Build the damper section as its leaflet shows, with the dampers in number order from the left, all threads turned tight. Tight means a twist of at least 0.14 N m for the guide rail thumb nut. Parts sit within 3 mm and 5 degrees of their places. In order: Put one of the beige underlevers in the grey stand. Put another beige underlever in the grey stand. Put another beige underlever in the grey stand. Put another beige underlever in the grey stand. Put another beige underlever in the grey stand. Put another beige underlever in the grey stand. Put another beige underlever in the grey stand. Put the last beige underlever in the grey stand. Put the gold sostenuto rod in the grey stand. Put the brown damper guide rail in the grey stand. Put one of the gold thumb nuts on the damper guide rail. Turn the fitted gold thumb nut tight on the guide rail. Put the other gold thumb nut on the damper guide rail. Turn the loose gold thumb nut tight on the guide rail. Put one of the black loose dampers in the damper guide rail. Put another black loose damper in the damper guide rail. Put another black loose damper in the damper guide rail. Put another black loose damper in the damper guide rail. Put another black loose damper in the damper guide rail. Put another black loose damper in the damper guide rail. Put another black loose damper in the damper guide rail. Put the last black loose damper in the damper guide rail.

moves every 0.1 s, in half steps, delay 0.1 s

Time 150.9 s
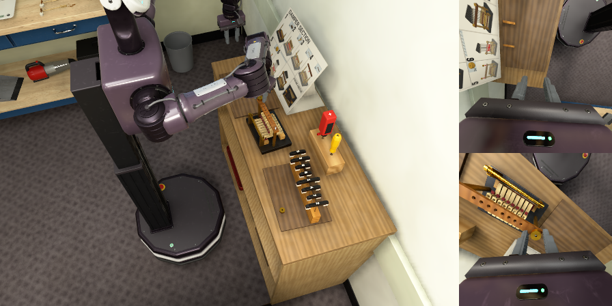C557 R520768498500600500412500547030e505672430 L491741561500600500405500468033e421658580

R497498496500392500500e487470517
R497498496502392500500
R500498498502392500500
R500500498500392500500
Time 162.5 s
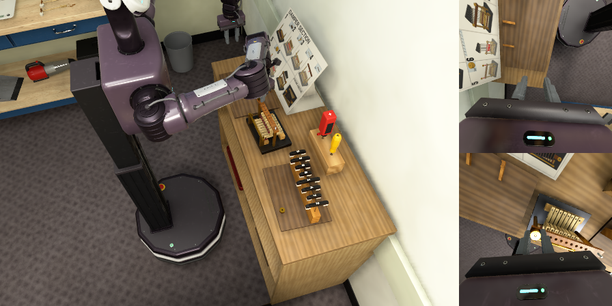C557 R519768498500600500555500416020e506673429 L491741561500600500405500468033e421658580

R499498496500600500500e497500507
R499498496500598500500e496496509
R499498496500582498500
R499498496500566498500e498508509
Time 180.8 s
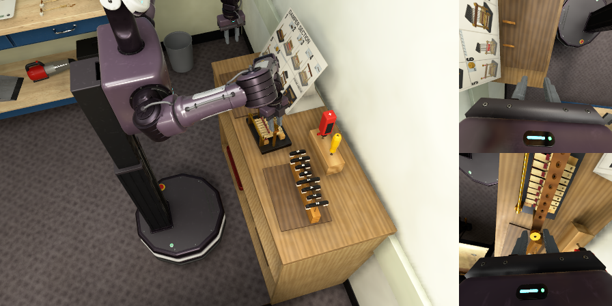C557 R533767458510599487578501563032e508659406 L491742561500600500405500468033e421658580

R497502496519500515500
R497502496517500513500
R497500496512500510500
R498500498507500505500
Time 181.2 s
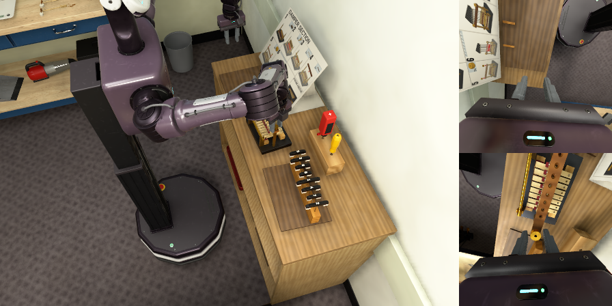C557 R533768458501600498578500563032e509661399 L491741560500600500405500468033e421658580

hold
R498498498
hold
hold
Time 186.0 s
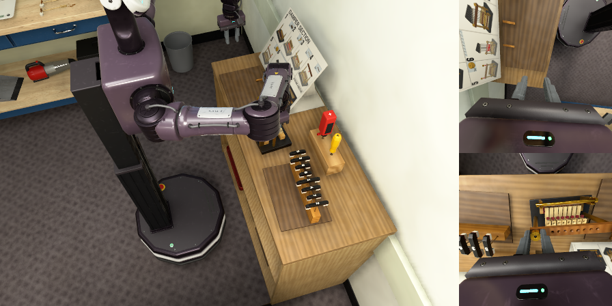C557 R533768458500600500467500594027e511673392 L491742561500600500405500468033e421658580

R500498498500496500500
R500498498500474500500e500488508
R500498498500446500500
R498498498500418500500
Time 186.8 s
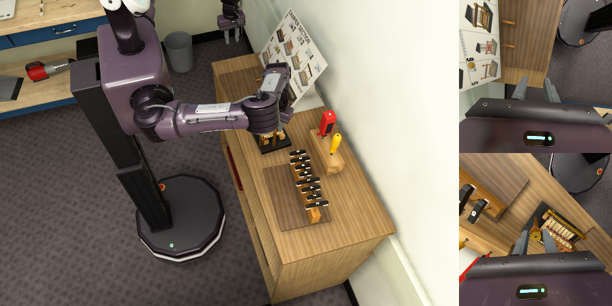C557 R533768458500600500405500532030e510666395 L491741561500600500405500468033e421658580

R500498498500390500500e495472517
R499498496500392500500
R497498496500392500500e498490511
R497498496500392500500
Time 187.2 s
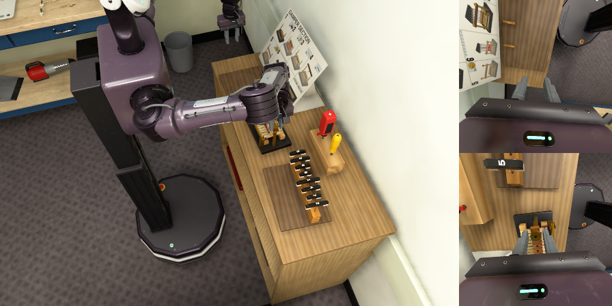C557 R533768458500600500408500461030e509661397 L491741561500600500405500468033e421658580

R497500496500392500500e501502504
R498498498500392500500
R499498496500392500500e501502504
R500498498502392500500e502506500
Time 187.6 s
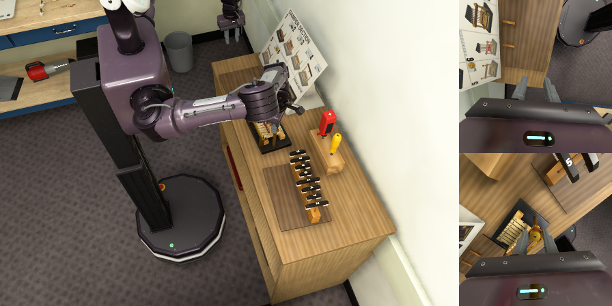C557 R533768458500600500478500403030e509660398 L491741561500600500405500468033e421658580

R497500496500392500500e501502504
R497498496500392500500e501504504
R498498498500392500500
R498500498500392500500e501502506
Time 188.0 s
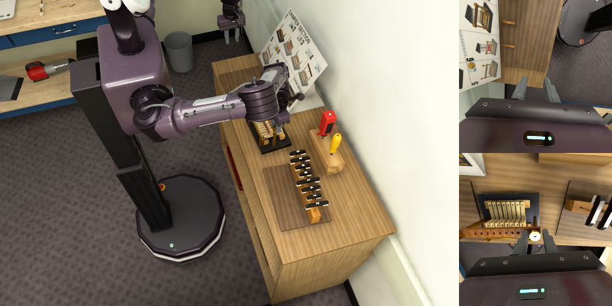C557 R533768458500600500548500412030e509660398 L491742561500600500405500468033e421658580

R498498498500392500500e502506502
R499500496500392500500e501502506
R499498496500390500500e501502504
R497498496500392500500e501504504
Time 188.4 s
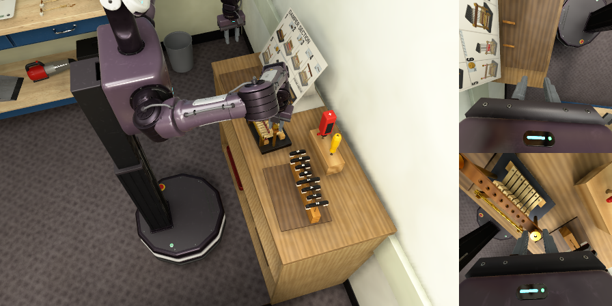C557 R533768458500600500597500476030e508660398 L491741561500600500405500468033e421658580

R497500496500392502500e501504506
R498498498500392502500e503506504
R498498498500394500500
R500500498502410500500e498492511
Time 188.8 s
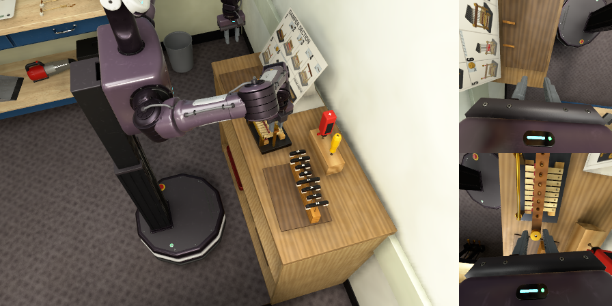C557 R533768458499600500577501564030e508659398 L491741561500600500405500468033e421658580

R500500498500432500500
R497498496500462500500
hold
hold
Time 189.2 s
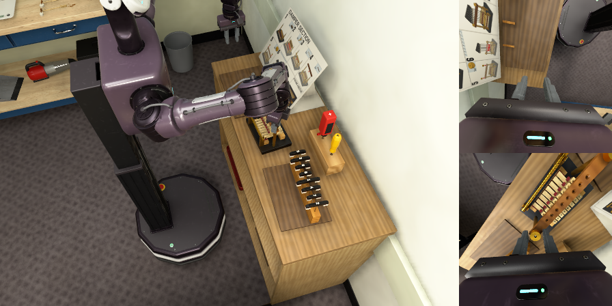C557 R533768458500600500543500590030e508658399 L491742561500600500405500468033e421658580

R499500496500500500481
hold
hold
R498498498
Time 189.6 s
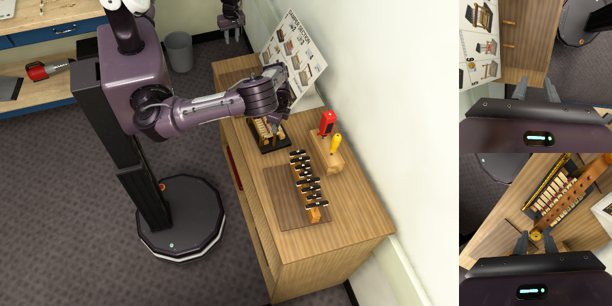C557 R533768458500600499543501590030e508658399 L491741561500600500405500468033e421658580

hold
hold
R497498496500506500500
R497498496500528500500
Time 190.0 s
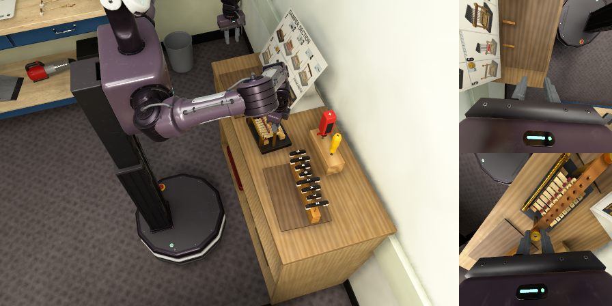C557 R533768458500600500543501590020e508658399 L491742561500600500405500468033e421658580

R497498496500554500500
R497498496500582500500
R497498496500600500500
R497498496500606500500
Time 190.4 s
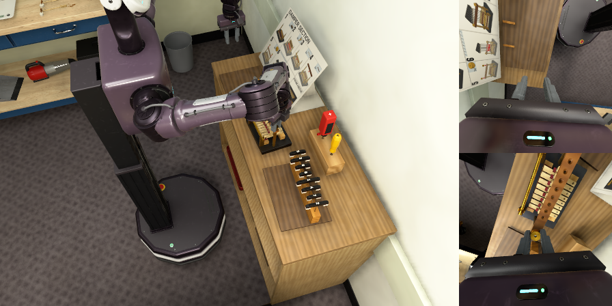C557 R533768458500600500575501566020e509661397 L491742561500600500405500468033e421658580

R498498498500608500500
R498498498500608500500
R498498498500608500500
R498498498500608500500
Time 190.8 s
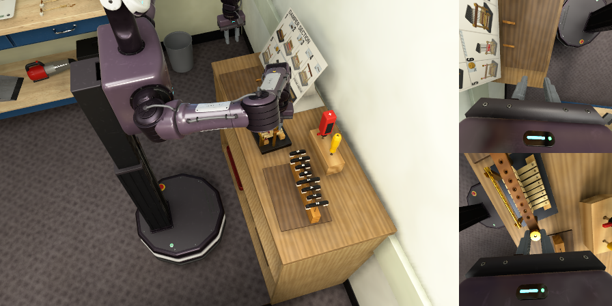C557 R533768458499600500600501490020e510667394 L491741561500600500405500468033e421658580

R498498498500608500500e503522495
R500498498500608500500e501506506
R500498498500610500500e501504504
R499498496500608500500e501502504
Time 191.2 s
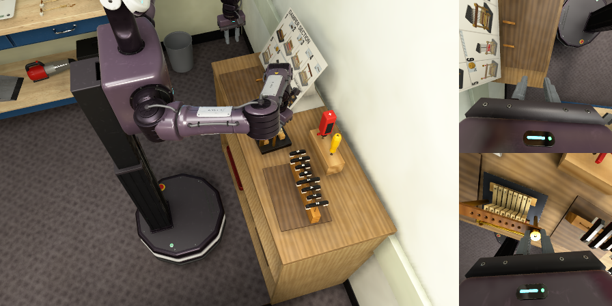C557 R533768458499600500560501420020e510671392 L491742561500600500405500468033e421658580

R499498496500608500500e501500504
R499498496498608500500e501504506
R499498496498608500500e501502506
R499498496500608500500e501502504
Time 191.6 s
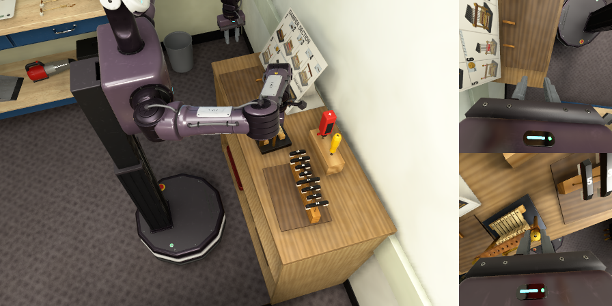C557 R533768458500600501481501402020e511672392 L491742561500600500405500468033e421658580

R499498496500608500500e500494510
R499498496498610500500
R499498496498608500500e501502506
R499498496500608500500e501498504
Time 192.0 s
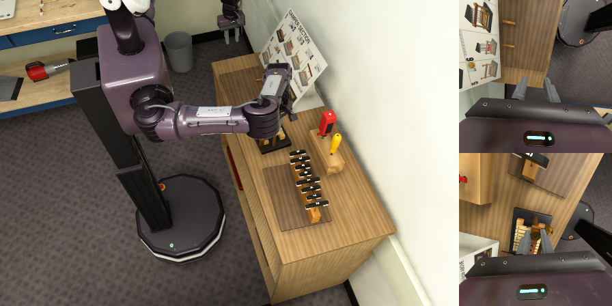C557 R533768458500600500409500458020e511672392 L491742561500600500405500468033e421658580

R499498496500608500500e500494510
R499498496500608500500e501500504
R497498496500608500500e501500504
R497498496500608500500
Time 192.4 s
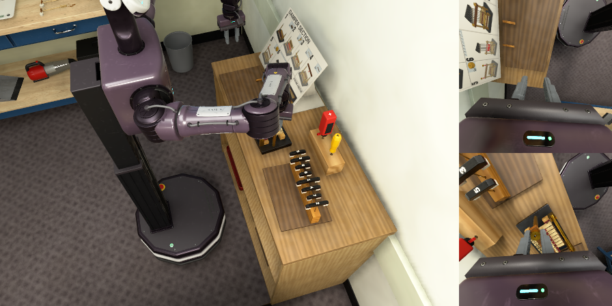C557 R533768458500600500408500538020e511671393 L491741561500600500405500468033e421658580

R497498496500606500500e501502504
R497498496500590500500e500492510
R497498496500568500500
R497496496500538500500
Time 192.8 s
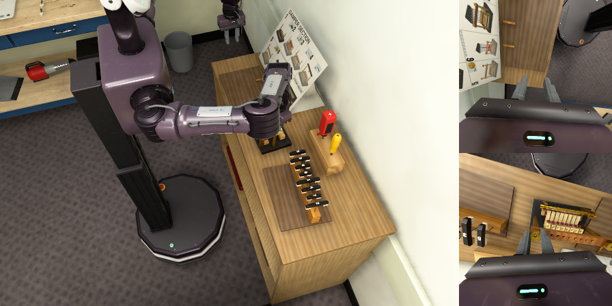C557 R533768458500600500457500590020e511672393 L491742561500600500405500468033e421658580

hold
R497496496500502500500
hold
R497496496500500500511
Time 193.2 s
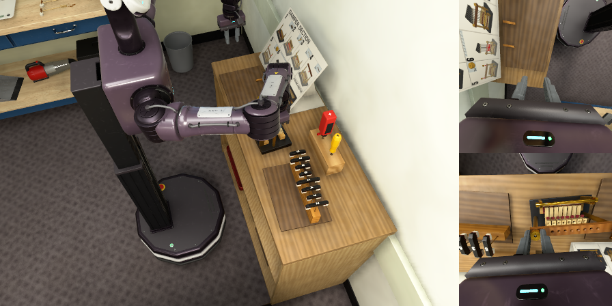C557 R533768458500600500467500594020e511672392 L491742561500600500405500468033e421658580

hold
hold
hold
R497500496500496500500
R498500498500472500500
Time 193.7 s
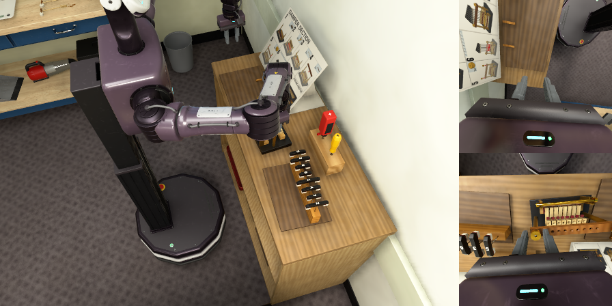C557 R533768458500600500466500594031e511672392 L491741561500600500405500468033e421658580

R500500498500444500500
R500498498500418500500
R497498496500400500500e498478513
R497498496500394500500
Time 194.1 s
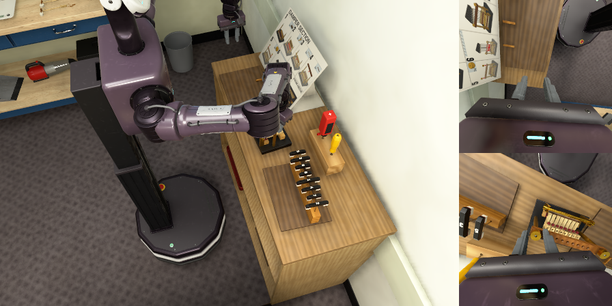C557 R533768458500600500426500567031e510671393 L491742561500600500405500468033e421658580

R497500496500392500500e497474515
R498500498500392500500
R500498498500392500500
R497498496500392500500e494470520
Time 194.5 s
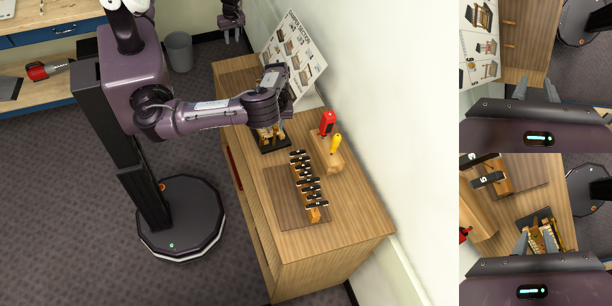C557 R533768458500600500400500491031e510664396 L491742561500600500405500468033e421658580

R497498496500392500500e496482511
R500498498500392500500
R499500496502392500500e501502504
R497498496502392500500e501502504
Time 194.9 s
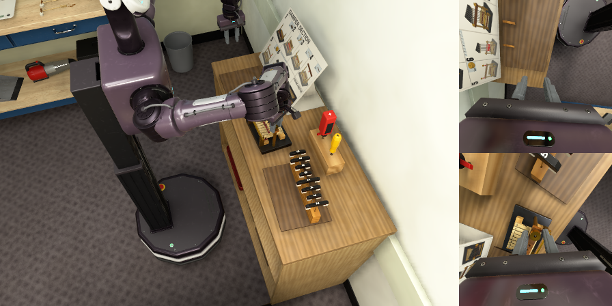C557 R533768458500600500448500414031e509660397 L491741561500600500405500468033e421658580

R497498496500392500500e501504506
R498498498500392500500e503508504
R498500498500392500500
R500498498500392500500e501504504
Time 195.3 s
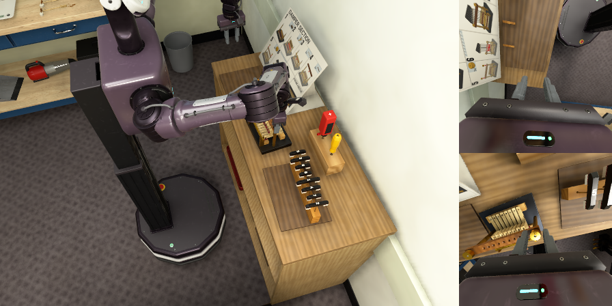C557 R533768458500600500518500402031e509660397 L491741561500600500405500468033e421658580

R498498498500392500500
R497500496500392500500e502506500
R499498496502392500500e504510497
R497500496500392500500
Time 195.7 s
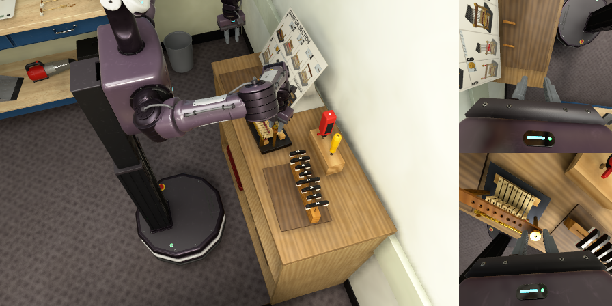C557 R533768458500600500585500448031e509660398 L491741561500600500405500468033e421658580

R499498496500392500500e501502506
R498498498500392500500e502508502
R497500496500392500500e501504504
R500498498500392500500e501502504
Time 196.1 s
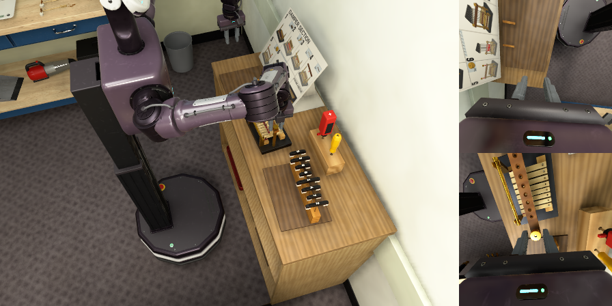C557 R533768458500600500596500528031e509660398 L491742561500600500405500468033e421658580

R498498498500394500500e501502506
R497498496500410500500
R497498496500432500500
R498498498500462500500
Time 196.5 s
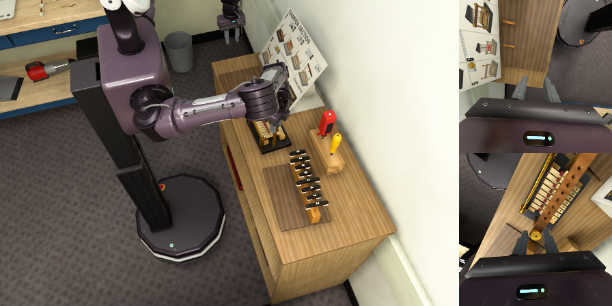C557 R533768458500600500553500585031e508659398 L491741561500600500405500468033e421658580

hold
hold
R499500496500500500480
hold
hold
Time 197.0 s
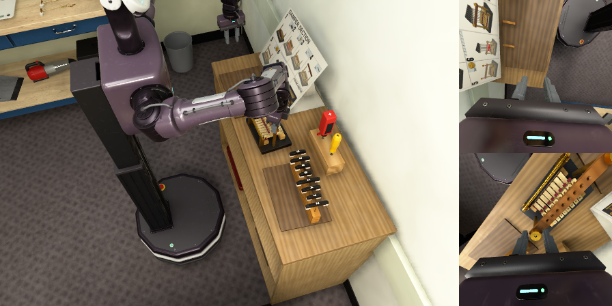C557 R533768458500600499543500590031e508658399 L491742561500600500405500468033e421658580

hold
hold
hold
R497498496500506500500
R497498496500528500500
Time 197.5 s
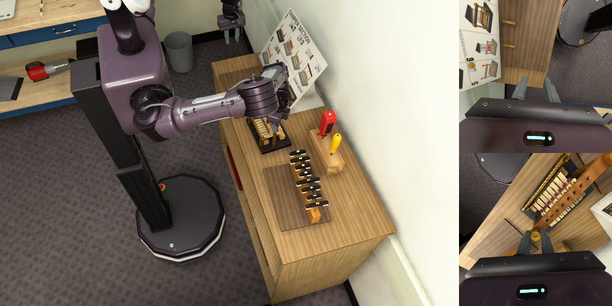C557 R533768458500600500543500590020e508658399 L491742561500600500405500468033e421658580

R497498496500556500500
R497498496500582500500
R497498496500600500500
R497498496500606500500
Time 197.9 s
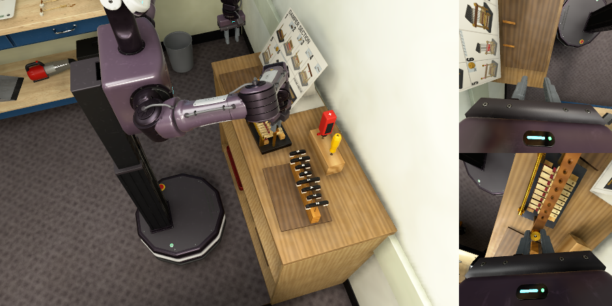C557 R533768458500600499581500558020e509663396 L491742561500600500405500468033e421658580

R497498496500608500500
R497498496500608500500
R497498496500608500500e503520495
R497498496500608500500
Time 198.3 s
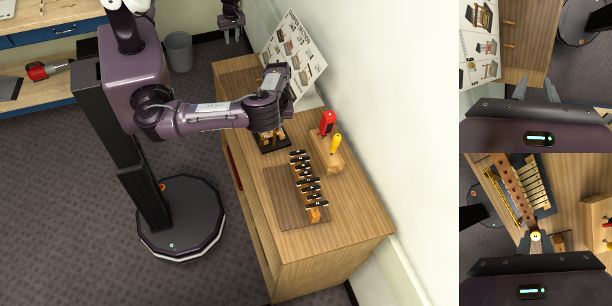C557 R533768458500600500599500490020e510668394 L491742561500600500405500468033e421658580

R497498496500608500500
R497498496500608500500e502514500
R497498496500608500500e501504504
R497498496500608500500e501500504
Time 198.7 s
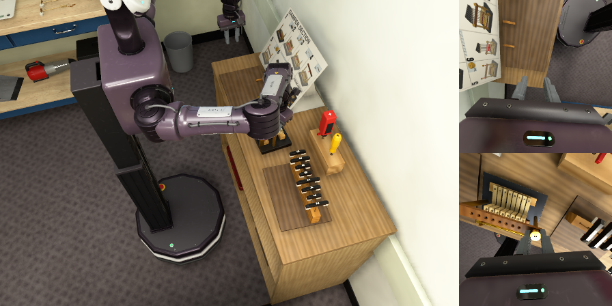C557 R533768458499600500560500420020e511672392 L491742561500600500405500468033e421658580

R499498496500608498500e501502504
R499498496500608500500e501500504
R499498496500608500500e501502504
R499498496500608500500e501500506
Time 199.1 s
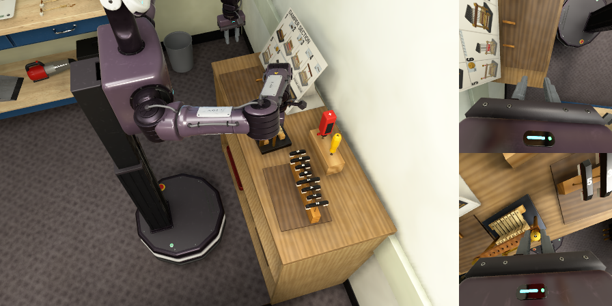C557 R533768458500600500481500402020e510672392 L491742561500600500405500468033e421658580

R499498496500608500500e501500506
R499498496500608500500e501504504
R499498496500610500500e500498510
R499498496498610500500
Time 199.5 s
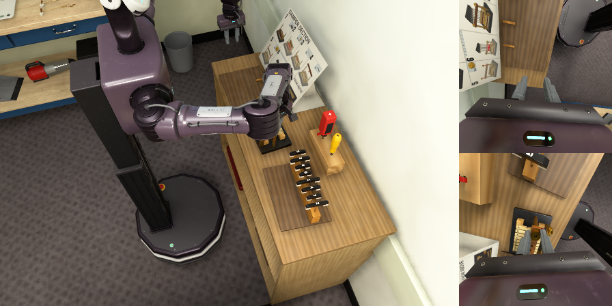C557 R533768458500600501410500457020e510672392 L491742561500600500405500468033e421658580

R499498496498608500500e501500508
R497498496500608500500e501498506
R497498496500608500500e500494510
R497496496500608500500e501502504
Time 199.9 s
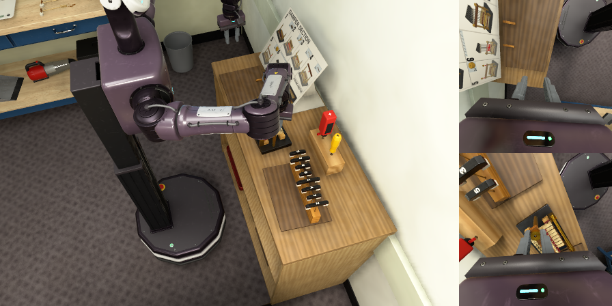C557 R533768458500600500404500528020e511672392 L491741561500600500405500468033e421658580

R497496496500606500500e501502504
R497496496500590500500
R497496496500568500500e501506504
R497496496500538500500
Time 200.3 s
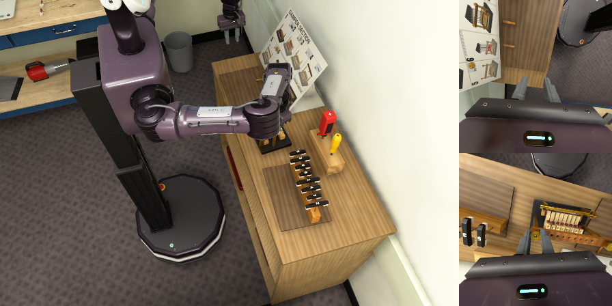C557 R533768458500600500451500587020e511672392 L491742561500600500405500468033e421658580

R497496496500514500500
hold
hold
R497496496500498500511
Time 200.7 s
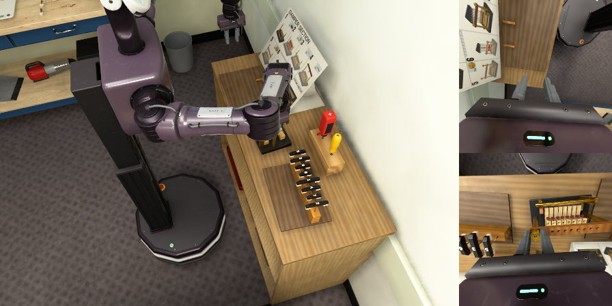C557 R533768458500600500468500595020e511673392 L491742561500600500405500468033e421658580

hold
hold
hold
hold
